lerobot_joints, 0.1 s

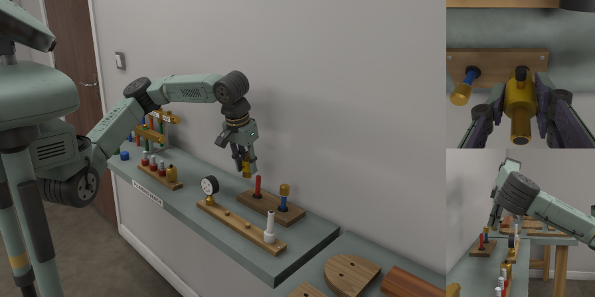R joints -26 114 70 110 78 98 96, 635 -243 144, 30 -1 -95, 6 100 1, 30. Torso joints 591. Camera -35 -783 542, 67 64 -37, 69 -72 1
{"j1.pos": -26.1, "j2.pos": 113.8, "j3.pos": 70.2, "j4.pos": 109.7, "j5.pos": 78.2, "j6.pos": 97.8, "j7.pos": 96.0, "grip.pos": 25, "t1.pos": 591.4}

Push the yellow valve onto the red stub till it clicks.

{"j1.pos": -24.7, "j2.pos": 113.6, "j3.pos": 72.0, "j4.pos": 102.8, "j5.pos": 80.5, "j6.pos": 97.7, "j7.pos": 102.0, "grip.pos": 0, "t1.pos": 591.4}
